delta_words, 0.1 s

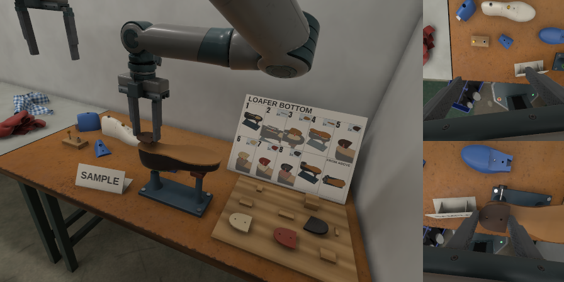R -163 320 597, 0 100 0, 93 0 -37, 59. L -476 145 750, 0 100 0, 99 0 -16, 128. Base. Camera 521, 4 48 88, 100 -9 0

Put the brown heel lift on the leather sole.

R right 2 near 1 close 5 L right 0 B500500500
